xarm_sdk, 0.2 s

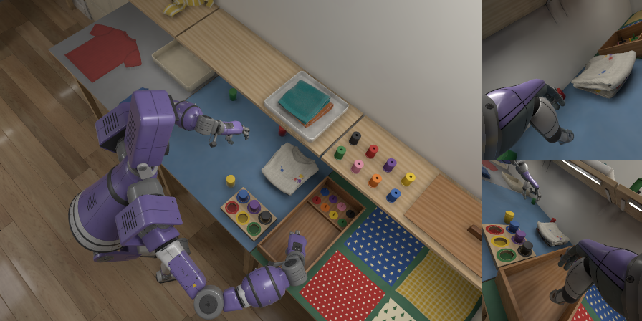R 530 -373 901, 8 11 -99, 57 81 14, 52, tips 15 13 125, 24 80 125, 6 81 125, -10 41 66. L 509 170 854, 22 0 -98, -98 1 -22, 53, tips 15 -13 125, 24 -80 125, 7 -81 125, -10 -41 66. Base. Camera 200 -678 2353, 17 44 -88, 94 -34 1
right.set_servo_cartesian([529.9, -373.0, 900.8, 172.0, 0.1, 145.2])
right.set_gripper_position(462)
right.move_thumb(15.3, 13.0, 124.5)
right.move_index(23.9, 80.0, 125.3)
right.move_middle(6.4, 80.5, 125.5)
right.move_ring(-10.0, 40.8, 65.8)
left.set_servo_cartesian([509.2, 170.5, 853.5, -167.4, -0.1, -90.5])
left.set_gripper_position(467)
left.move_thumb(14.9, -12.9, 124.6)
left.move_index(23.5, -80.4, 125.0)
left.move_middle(6.6, -80.9, 125.5)
left.move_ring(-10.0, -40.6, 65.8)
base.move(0.0, 0.0, 0.0)

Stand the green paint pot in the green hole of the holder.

right.set_servo_cartesian([530.0, -373.1, 900.8, 172.1, 0.2, 145.2])
right.move_thumb(15.1, 13.1, 124.5)
right.move_index(23.9, 80.2, 125.3)
right.move_middle(6.4, 80.6, 125.5)
right.move_ring(-10.0, 40.8, 65.9)
left.set_servo_cartesian([514.3, 217.5, 852.8, -167.8, 0.1, -87.1])
left.set_gripper_position(468)
left.move_thumb(15.0, -12.7, 124.2)
left.move_index(24.0, -80.6, 125.0)
left.move_middle(6.5, -81.2, 125.2)
left.move_ring(-10.0, -40.7, 65.4)
base.move(0.0, -0.1, 0.0)
